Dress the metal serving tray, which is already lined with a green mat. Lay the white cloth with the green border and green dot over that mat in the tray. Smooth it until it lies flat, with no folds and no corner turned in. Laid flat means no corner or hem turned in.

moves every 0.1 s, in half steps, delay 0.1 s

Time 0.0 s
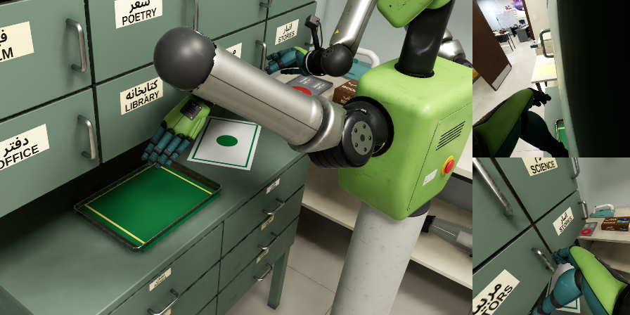C534 R529626550415548521526504596096t515488623i521606624m504606625r487607622l472604602e600559573 L469650481459590516536500593096t515512623i521394624m504394625r487393622l472396602e486573423

hold
Lm500502500
Li498500500m500519499r500511501l500502501
Li496500500m500544485r500542494l502524507
Li495500500m502556462r502564467l506554496
Lm502542456r503552448l507562468
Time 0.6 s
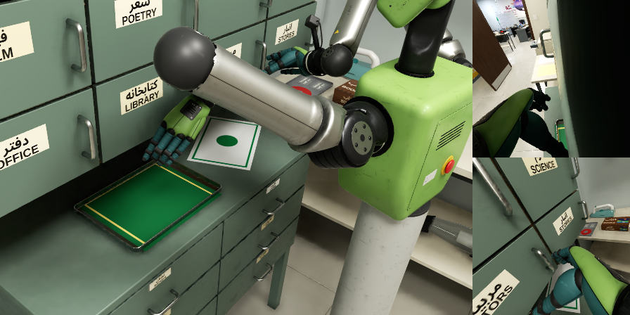C534 R529626550415548521526504596096t515488623i521606624m504606625r487607622l472604602e600559573 L469650481459590516536500593087t515512623i518395624m504426618r487421620l473410608e486573423

Li498500500m502519468r502525456l504539454
Ll502512462
Lm500501493
Lm500500495r500500495l501500494
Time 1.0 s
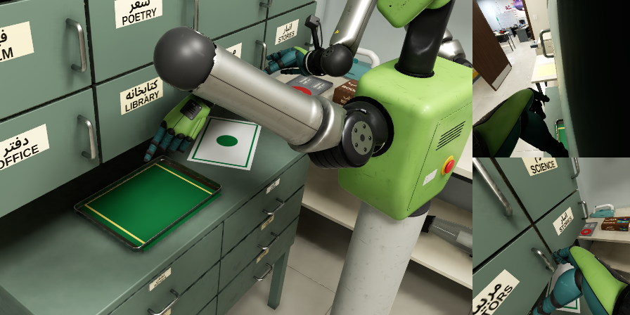C534 R529626550415548521526504596096t515488623i521606624m504606625r487607622l472604602e600559573 L469650481459590516536500593072t515512623i516395624m506457579r490461571l478461563e486573423

Rm500498500 Lr500500498l500500498
Ri498500500m500481499r500489501l500498501 Lr500500498
Ri496500500m500456485r500458494l502476507 Lr500500498
Ri495500500m502444462r502436467l506446496
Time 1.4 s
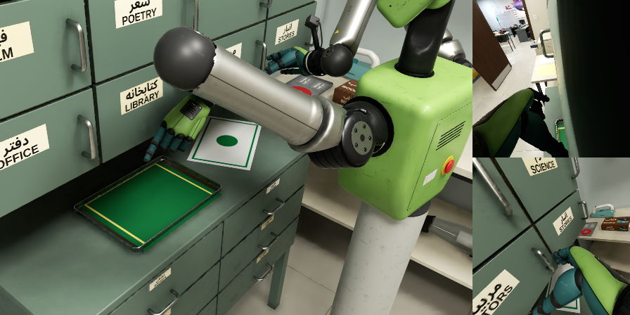C534 R529626550415548521526504596096t515488623i520606624m504595625r487600622l472603603e600559573 L469650481459590516536500593072t515512623i516395624m506456574r490461568l479461560e486573423

Ri496500500m502458456r503448447l507438468
Rm502481468r502475456l504461454 Lr500499499
Rl502488462
Rm500499493
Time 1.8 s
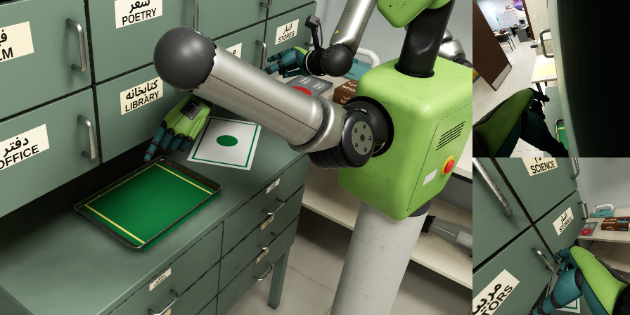C534 R529626550415548521526504596072t515488623i515605624m506544580r490539572l478538570e600559573 L469650481459590516536500593072t515512623i516395624m506456574r490460566l478461560e486573423

Ri500497501m500500495r500501495l501500494
R512510501t500506502i500489502 L507506489t500494501i499505501e504496496
R532528501t500511501i500484501l500500499 L520516472t500489501i499511501e511490487
R544552500t500511501i500486500 L529532459t500488501i500512501e507498483
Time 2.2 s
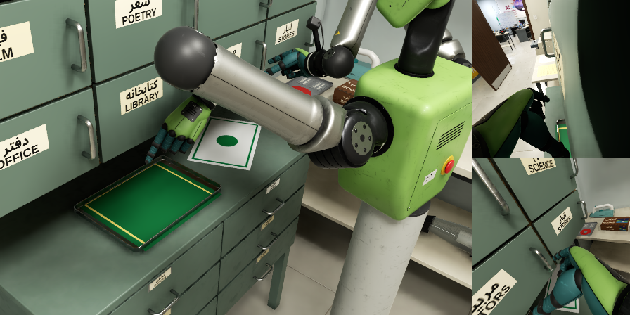C534 R531628550415548521526504596066t515490624i515598626m506544574r490540567l479539560e600559573 L470651479459590516536499593067t515509624i515398625m506456574r490460566l478461560e486572422

R540572501t500511500i500489500 L529550459t500487500i500513500
R528588502t500511500i500489500 L521568466t500487500i500513500
R520598500t500512500i500487500 L516580477t500487500i500513500
R514598499t500512500i500488500e430588508 L513582483t500486500i500513500
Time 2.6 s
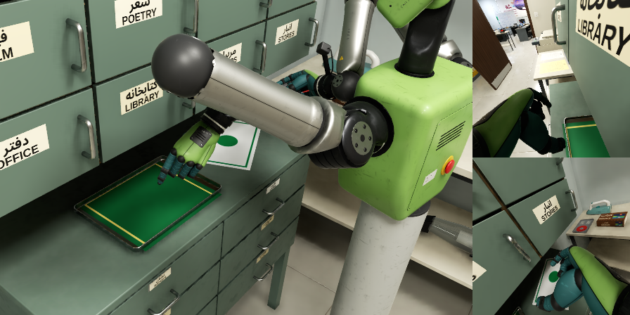C534 R538644550415548521526504596042t515505625i515582625m506544574r490540567l479539560e592566573 L475663471458589516536499593042t515493624i515415625m506456574r490460566l478461560e485575420

R510590499t500510500i500490500e447620535 L511578485t500488500i500512500
R508574501t500510500i500496500e467620543 L507564489t500490500i500510500
R508558499t500509500i500496500e483596532 L505550492t500493500i500505500
R506536498t500499500e491558517 L503530494t500498500i500503500
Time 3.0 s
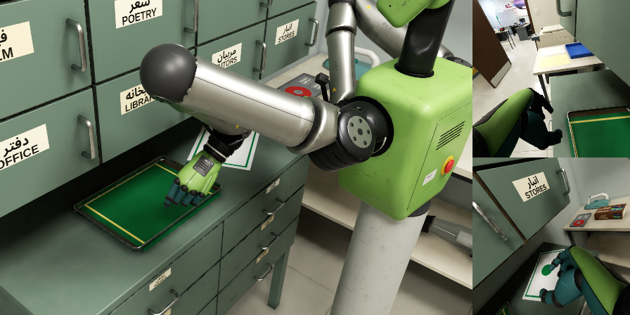C534 R541663550415549521526504596024t515518625i516571625m506544574r490540567l479539560e580588578 L477679468458589516536500593021t515479624i515429625m506457574r490460566l478461560e479582428

R502514500t501506499i501488498m500500499r500500498l500500499e499522508 L502512498t500498500
Rt500502500i499499500m501500500r500500499l501500500 Lt500497499i500506499l501500499
Rt500506499i500496499m501500500 Lt500498500i500501500l501500500
Rt499502500i499505501m500500501l500500501 Lt500496499i500504499
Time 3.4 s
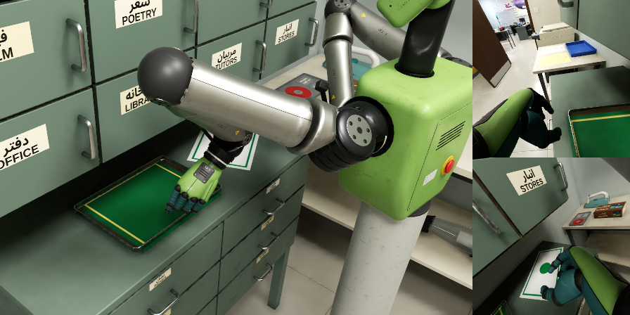C534 R541666550415548521526504596017t516523624i516565625m507543574r490540566l479539559e579596580 L478681468458590516536500593016t515476624i515432625m506457574r490460566l479461559e478584430

R500500500498500500500 Lt500501500i500498500
R496502500494502504500 Lt500501500
R492506503487504509500e507504507
R486510505479506514500e513504513
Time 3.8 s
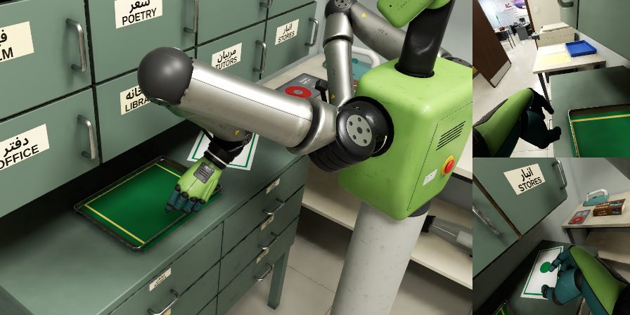C534 R541666550414547521527508596017t515524624i515569625m506543574r490540566l478539560e579596581 L478681468459590516536500593016t515475624i516431625m506456574r490460566l479461560e478584430

R480512506470510521500e518506519
R477514508460512527500e524510526
R471516512453516532500e531510532
R469518515447518535500e535514533
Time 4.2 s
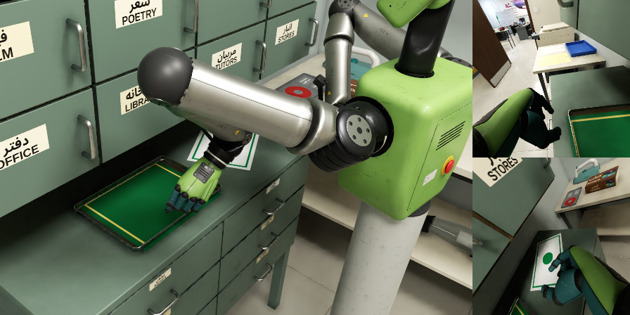C534 R536669552408536517531536588017t515524624i515569625m506543574r490540566l478539560e583598585 L478681468459590516536500593017t515475624i516431625m506456574r490460566l479461560e478584430

R463518517439522539500e541516537
R462516523435524542500e548518540
R460514529431526542500e556520542
R463514533427528542500e560520541
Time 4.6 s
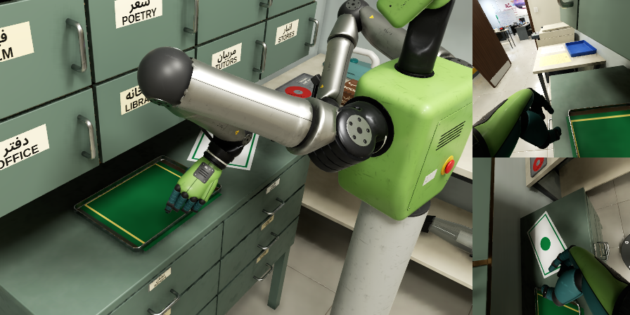C534 R527672556404516522526579555017t515524624i515569626m506543574r490540566l478539560e591601593 L478681468459590516536500593017t515475624i516431625m506456574r490460566l479461560e478584430

R463512537423528545500e563522539
R465512543421528543500e569524538
R472512549421528539500e573526536
R478512552419528537500e577526532
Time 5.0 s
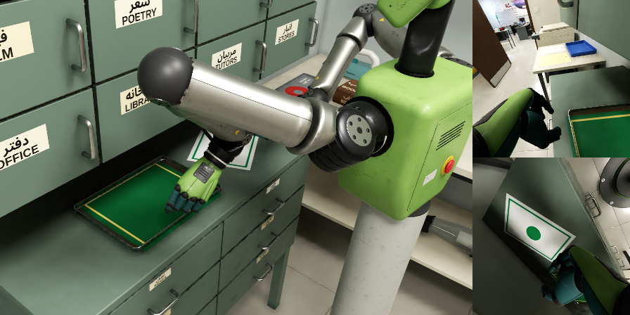C534 R520674566408502538502600499017t515524624i515569626m506543574r490540566l478539560e604606601 L478681468459590516536500593017t515475624i516431625m506456574r490460566l479461560e478584430

R485512555421526535500e581526527
R493512557424522528500e580526523
R501514556426520524500e580524519
R511516555427518520500e579522513
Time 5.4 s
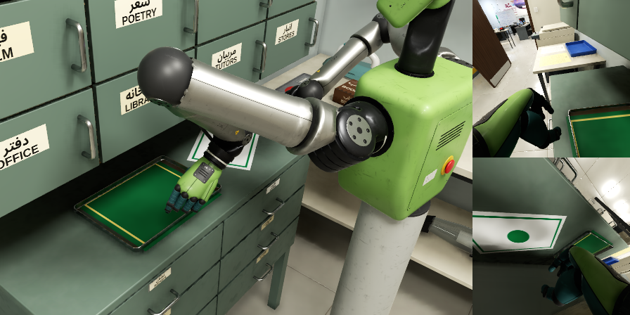C534 R517677577415506552477585452017t515524624i515569626m506544574r490540566l478539560e621612607 L478681468459590516536500593017t515475624i516431625m506456574r490460566l479461560e478584430

R520518552431516516500e577522510
R528518550437514511500e575520506
R534520545442512505500e568518502
R538520541448510502500e562516499
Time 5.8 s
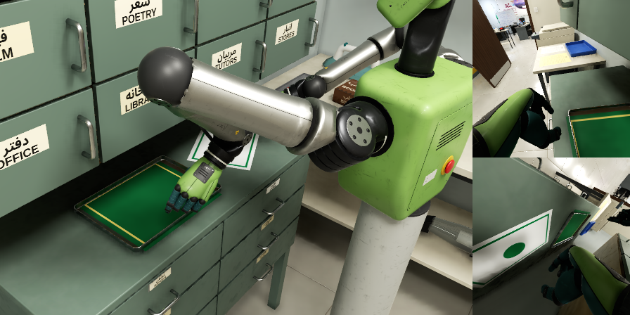C534 R523682590421527555459543420017t515524624i515569626m506544574r490540566l478539560e637617609 L478681468459590516536500593017t515475624i516431625m506456574r490460566l479461560e478584430

R541520537452508500500e558514497
R541520531457508496500
R538518525465506495500
R536516521469506495500
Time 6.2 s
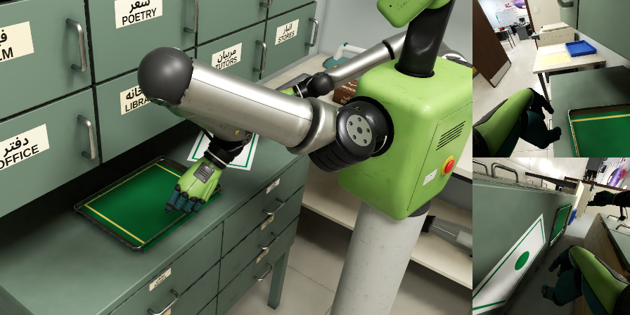C534 R532687597425546547454514412017t515524624i515569626m506544574r490540566l478539560e650619609 L478681468459590516536500593017t515475624i516431625m506456574r490460566l479461560e478584430

R532514517476504496500
R525510512484504495500
R517506507490502497500e516504497
R506502503494500499500
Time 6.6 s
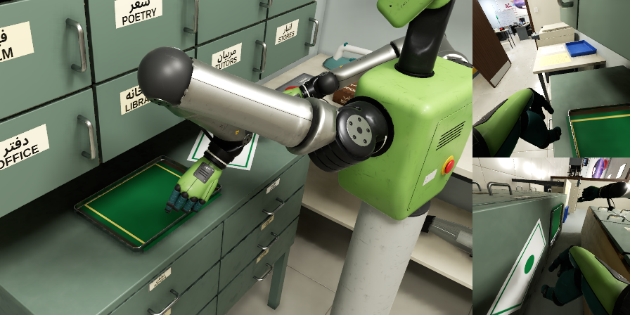C534 R539690600428556541451501413017t515524624i515569626m506544574r490540566l478539560e657620608 L478681468459590516536500593017t515475624i516431625m506456574r490460566l479461560e478584430

R502502502
hold
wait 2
L502500500
L504504498502498498500
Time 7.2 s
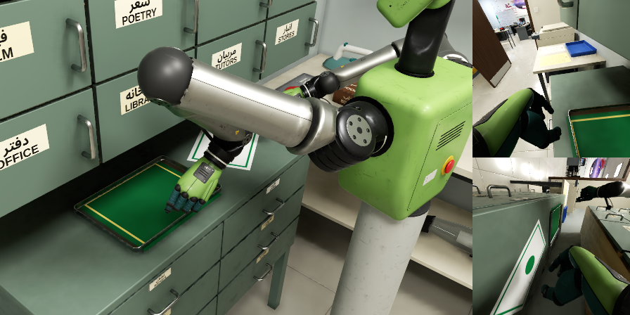C534 R539691600428557540451500413017t515524624i515569626m506544574r490540566l478539560e658621608 L478681468459590516536500593017t515475624i516431625m506456574r490460566l479461560e478584430

L506510496503496492500
L511516493507492487500e504504478
L517522491510488481500e506504471
L525528492514484475500e507508463
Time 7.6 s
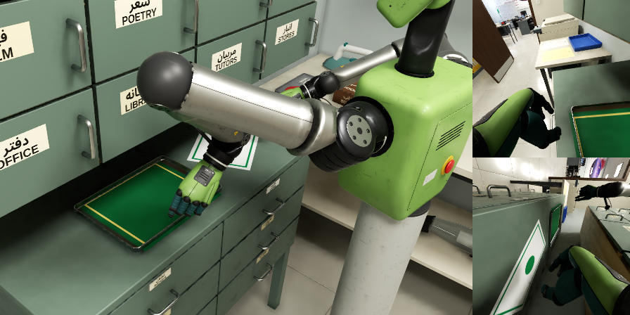C534 R539691600428557540451500413017t515524624i515569626m506544574r490540566l478539560e658621608 L480684467464592518531494595017t515475624i516431625m506456574r490460566l479461560e478585427

L532532495518482470500e508514453
L538536501523480466500e510520447
L547538510529476463500e511526441
L554536522535472459500e515532437
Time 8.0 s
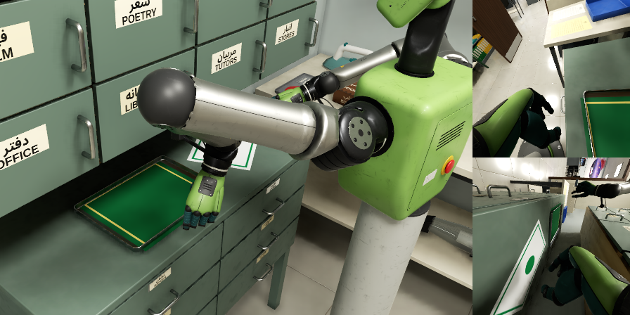C534 R539691600428557540451500413017t515524624i515569626m506544574r490540566l478539560e658621608 L488691467483594529513473596017t515475624i516431625m506456574r490460566l479461560e480588418

L559530537543470456500e518538432
L559520553550468454500e520546432
L558510571556464453500e522558432
L550496588562462455500e523568436
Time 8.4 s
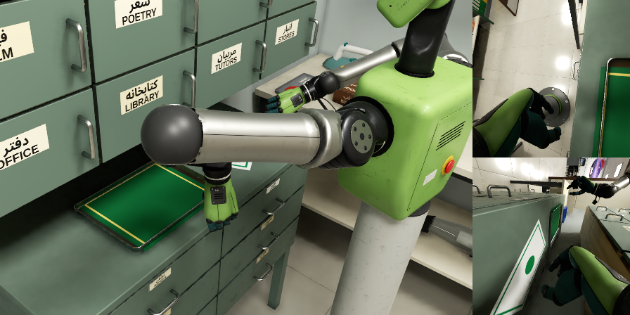C534 R539691600428557540451500413017t515524624i515569626m506544574r490540566l478539560e658621608 L502697478502582557477444580017t515475624i516431625m506456574r490460566l479461560e483596405

L539480601566460454500e525578440
L523462608570454454500e528588448
L505448610573450458500
L487436609573448460500
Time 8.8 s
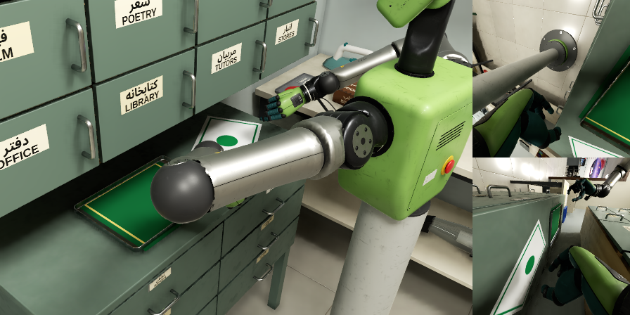C534 R539691600428557540451500413017t515524624i515569626m506544574r490540566l478539560e658621608 L509691498500549587440430540017t515475624i516431625m506456574r490460566l479461560e488612392

L468430601573444460500e525606482
L451432586569440460500e522602496
L440440573561438461500
L433454560553438459500
